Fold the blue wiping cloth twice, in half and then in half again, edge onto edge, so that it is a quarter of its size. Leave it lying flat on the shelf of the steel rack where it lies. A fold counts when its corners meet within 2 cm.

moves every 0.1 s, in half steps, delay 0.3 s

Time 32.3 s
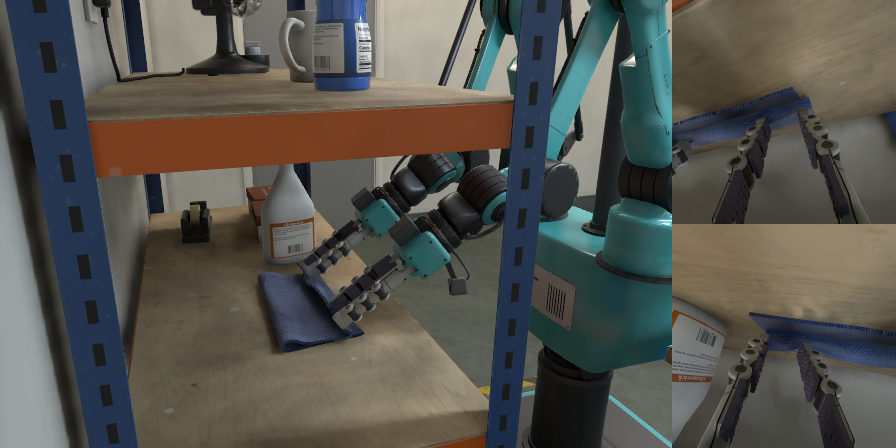C518 R490589472422562490513500401036e586482534 L502589429422562491512500401036e607477466

R495480513502488490500 L590470463504494482500
R487478512502486490505 L603468451503494480500
R483478513502484490500 L609464442501494479500
R479480511502484490500 L610466434501494479497
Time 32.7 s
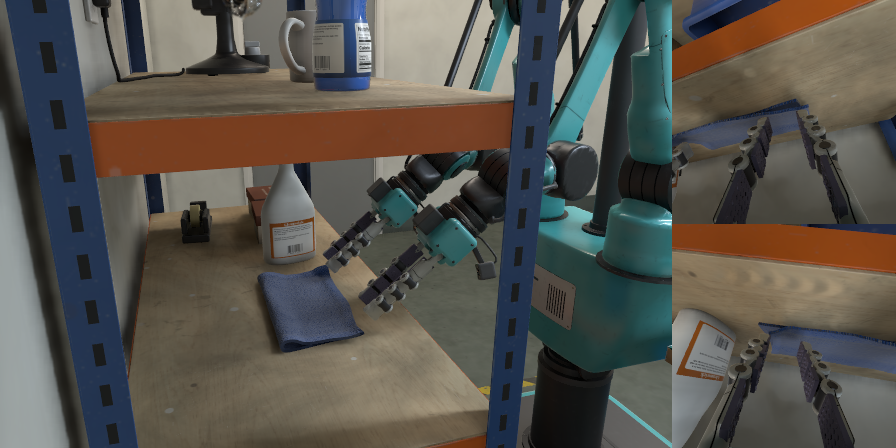C518 R498587475427567490514500401036e591478539 L514587430428568491513500401033e617472470

R475484510501486492500 L605468424503496480500
R472490507500490494500 L597470412503498480500
R470496502501492496500 L584474399502500482500
R468502501501494498503 L574476391500502483500
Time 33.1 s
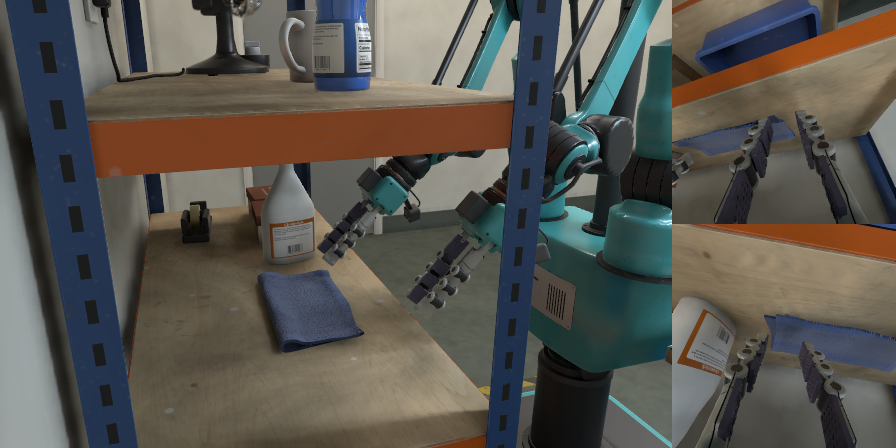C518 R495584476432572485522500403041e591476544 L531582421436576490516500401030e630469476

R467508498501496498500 L565480383499504485500
R465512498 L559482381501506485500
R467512496 L550484388500506487500
R472512496 L543486401500506487500
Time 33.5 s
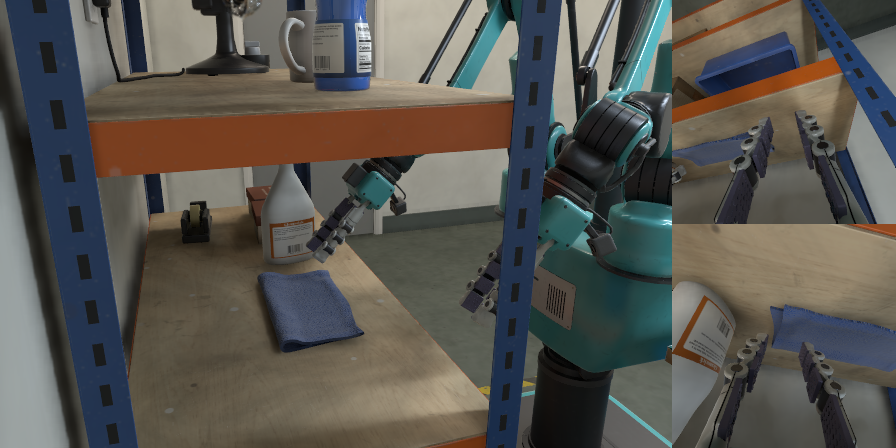C518 R490584477435574482528500404041e589476545 L545578405445583492516501401030e634468476

R477508498 L534488421499506491500
R483504500 L526490441500504494500
L517494466500502496500
hold
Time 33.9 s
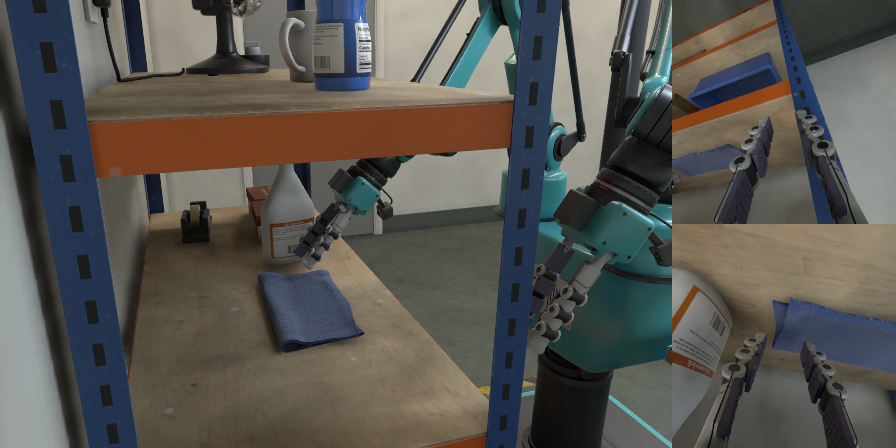C518 R484586476436575481528500404044e585478542 L554576386451587494512500401030e631470468

R499498502
hold
hold
hold
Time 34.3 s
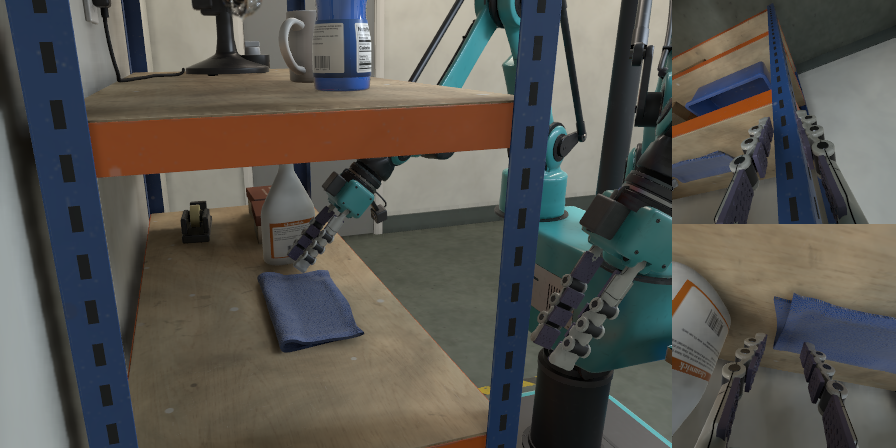C518 R482587476436574481528500404044e584479542 L557575379453588496510500401030e630471464

R512494502499500504500
R522492504497498509500
R537492503494498515500
R545494504493498519500
R541496504495500519500
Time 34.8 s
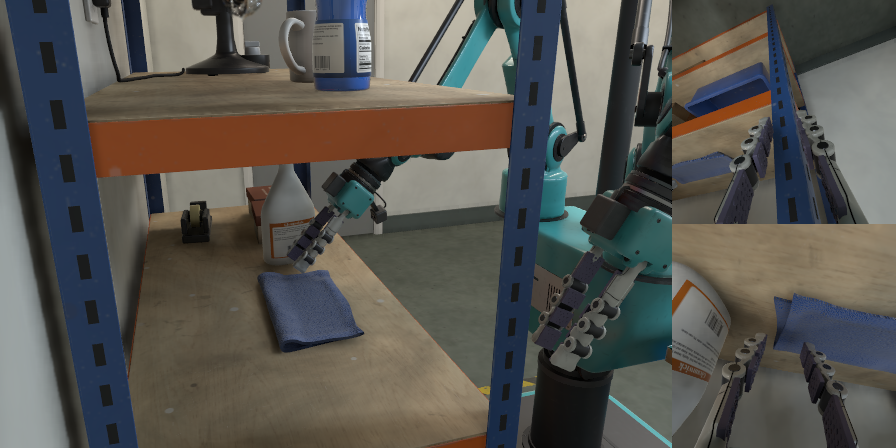C518 R482587476436574481528500404044e584479542 L557575379454588495511500401030e630471464

R533498504497500514500
R518500502497500508500
hold
hold
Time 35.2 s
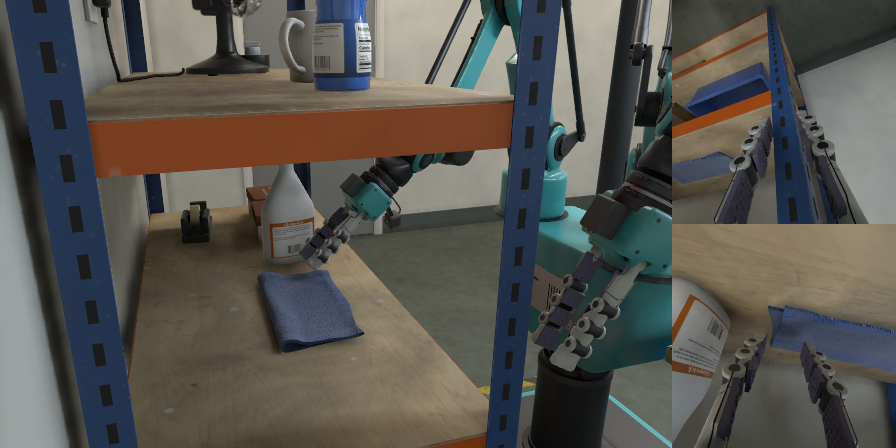C518 R488587476429567478529500404044e587478542 L557575379453588495511500401030e630471464

R501496503
hold
hold
R501508503
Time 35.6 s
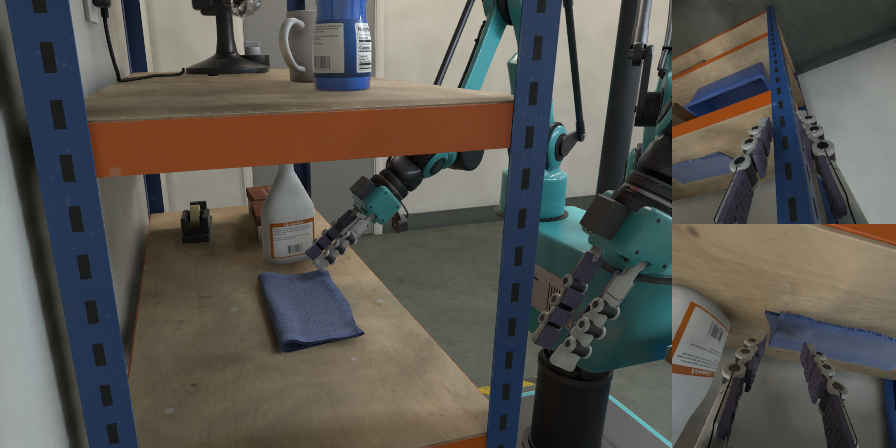C518 R490587476427565477529500404044e587478541 L557575379453588495511500401030e630471463

R501518503
R501524503
R501522503
R501516503
R502510501500500500493
R503502499
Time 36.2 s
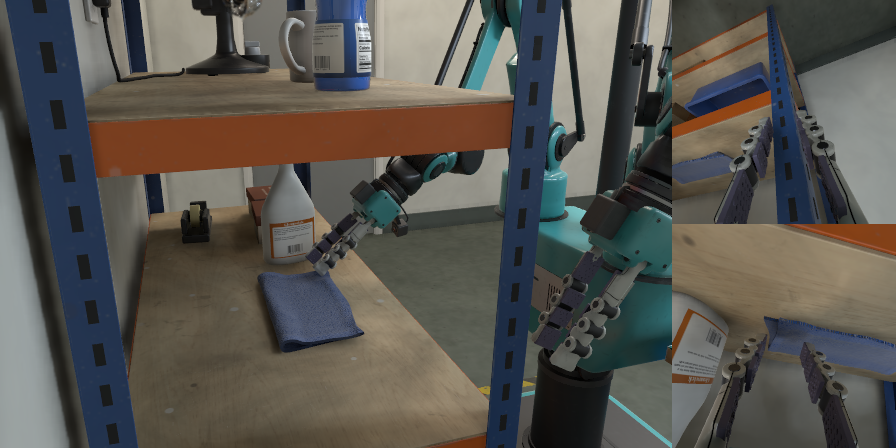C518 R490590476427564477529500404044e586479540 L557575379453588495511500401030e630471463

R504500495500500500486
R503498492
R503498492500500500493
R503496492
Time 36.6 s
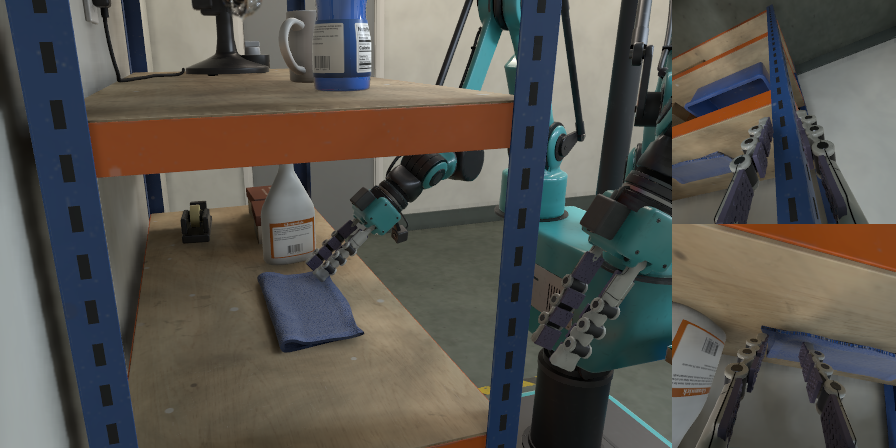C518 R490592476427564477529500404037e584480538 L557575379453588495511500401030e630471464

R505496493500500500492
R505496493
R505498493500500500495
R503498491
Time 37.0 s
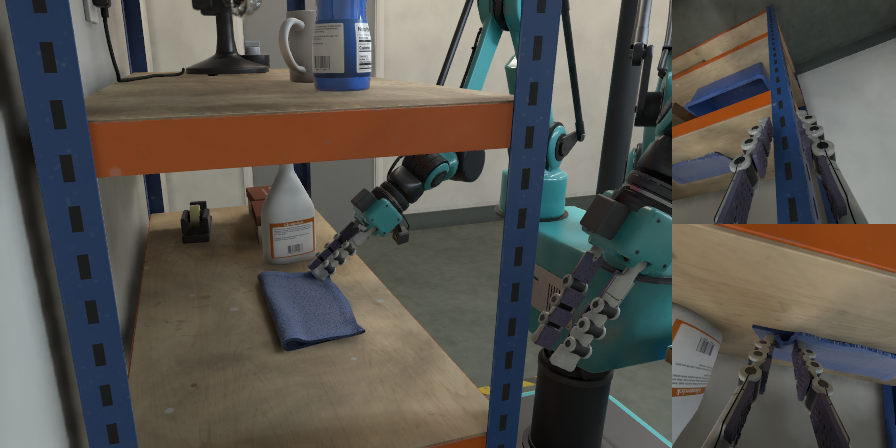C518 R491592474427564477529500404023e584481537 L557575379453588495511500401030e630471463

R503498491500500500495
R503496491
R505496493
hold
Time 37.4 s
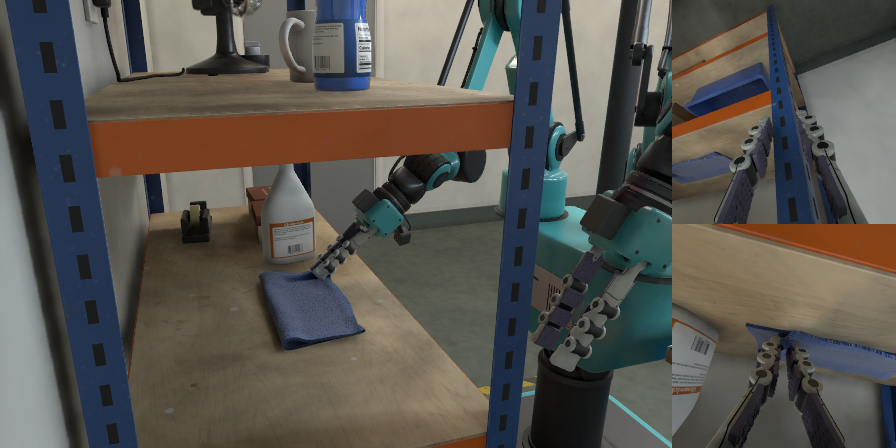C518 R491592473427564478529500404008e584481537 L557575379453588495511500401030e630471464

hold
hold
hold
R499488502
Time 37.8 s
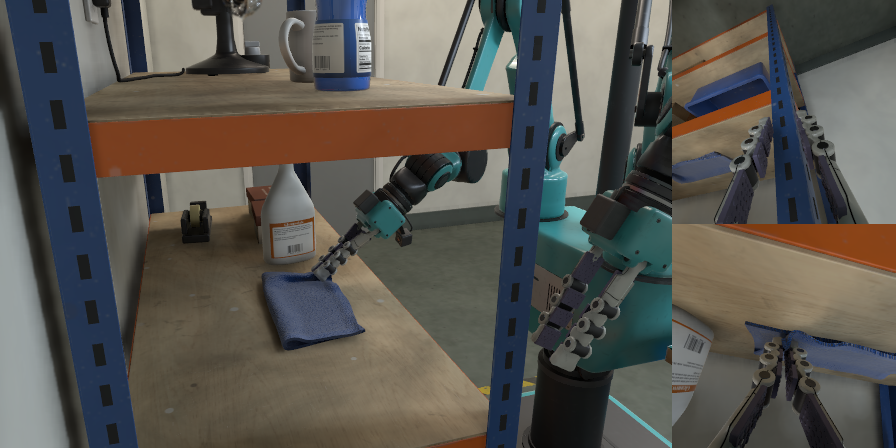C518 R492592471427565478529500404004e585481536 L557575379453588495511500401030e630471464

R497478503
R493466502
R490458503
R482458504
R473468505
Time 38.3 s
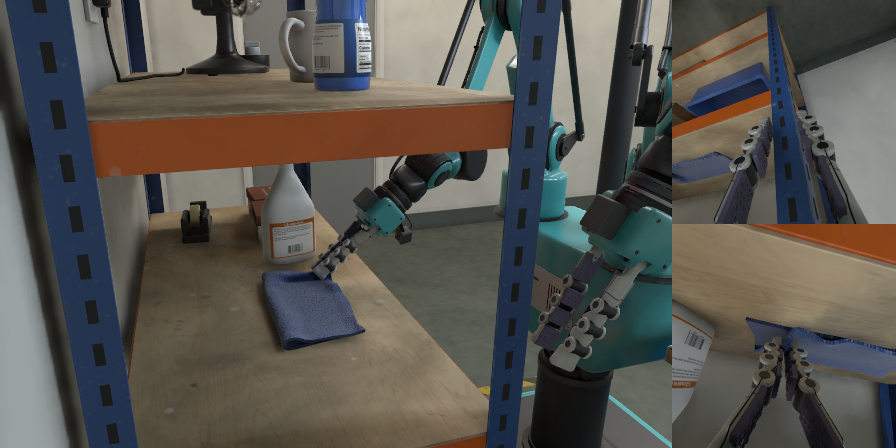C518 R491591471427565478529500404004e585481537 L557575379453588495511500401030e630471464

R473486505
R477504504
R488514504
R495516502499500502510
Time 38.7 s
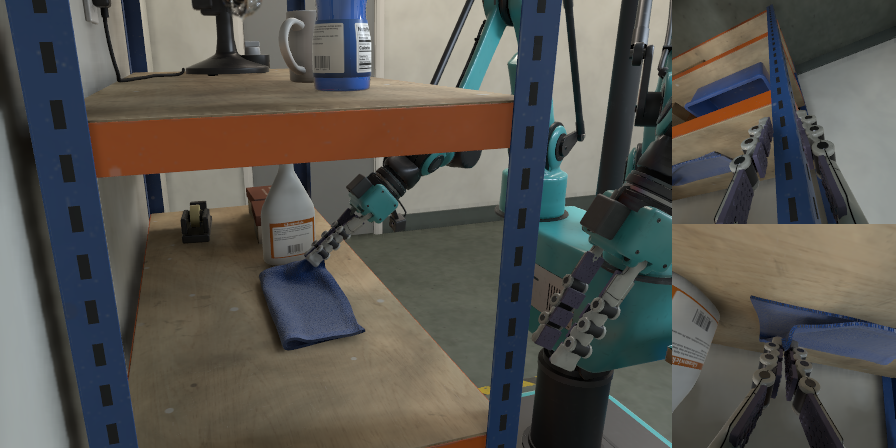C518 R488585471427565478529500404004e587478540 L557575379453588495511500401030e630471463

R498510506500500500508
R499502508500500500520
R498498512
R497494514500500500528
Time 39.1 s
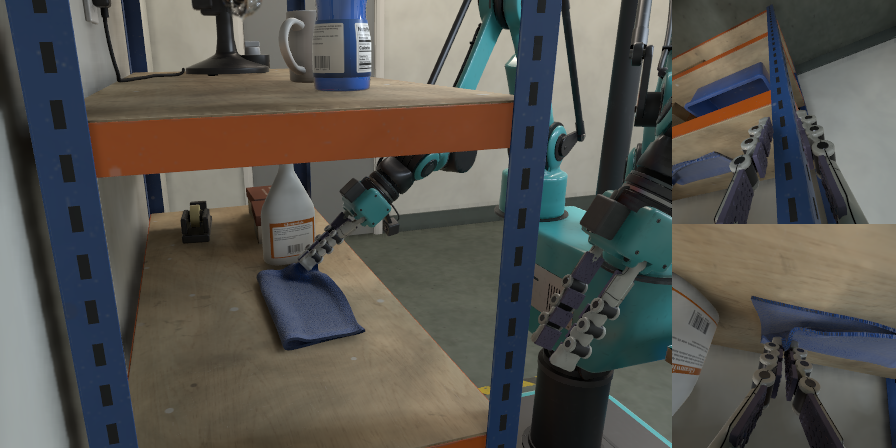C518 R486587472427564477529500404007e585480539 L557575379453588495511500401030e630471463

R496478522
R498462527
R516462527502500490500
R531474520504500482505
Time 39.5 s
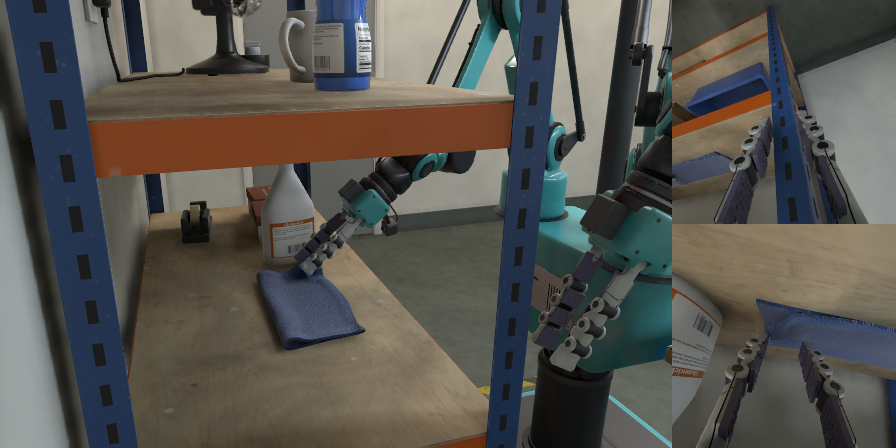C518 R485588473427564478529500404040e584480539 L557575379453588495511500401030e630471464

R516498508506500479500
R486518497507500481500
R464526493
R460522494
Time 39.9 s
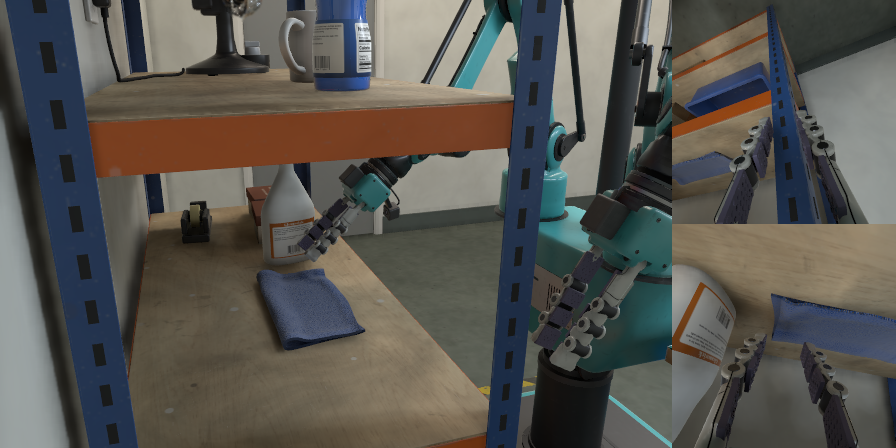C518 R488583477431569479529500404045e588476544 L557575379453588495511500401030e630471463

R475512497
hold
R497498501
R499498502
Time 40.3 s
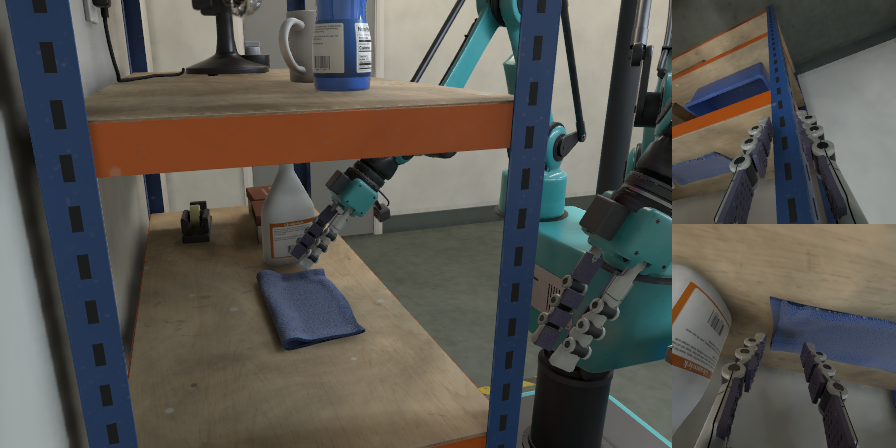C518 R483587476436574480529500404045e585479542 L557575378454588495511500401030e630471463

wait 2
R498510499
R496522499500498500500
R496528499
R497526501
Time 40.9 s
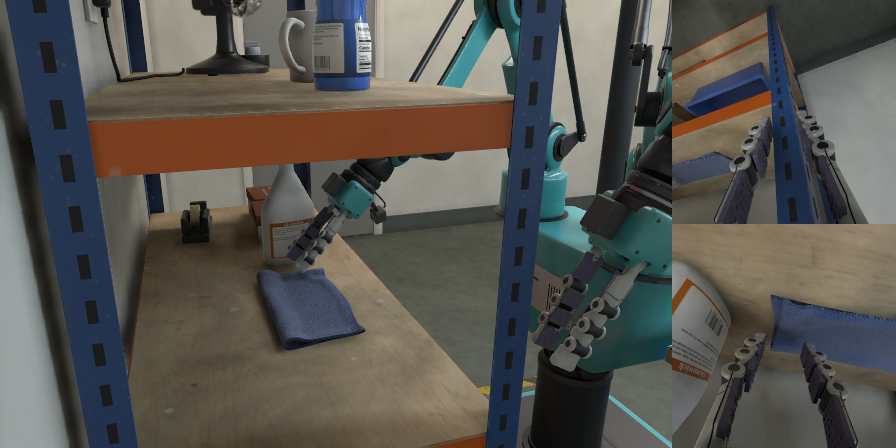C518 R482587476436574480529500404045e583479542 L557575379453588495511500401030e630471464

R501518503
R502510501499498497493
R503506499
R504504495501500498485
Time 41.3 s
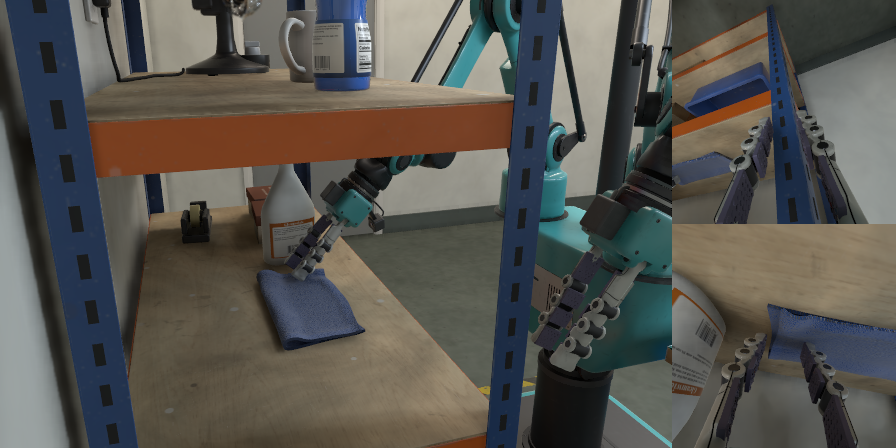C518 R481592475436574480530500405045e581481540 L557575379453588495511500401030e630471464

R504502495
R502502494502500501493
R503502492
R503502492502500501492
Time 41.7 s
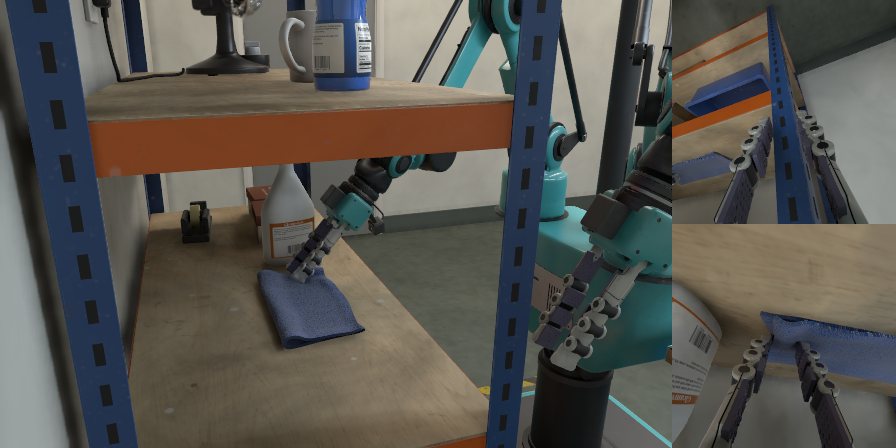C518 R481593475436574479531499405030e580482539 L557575379453588495511500401030e630471463

R503502491
R503502492501500498494
R503502492
R505502493
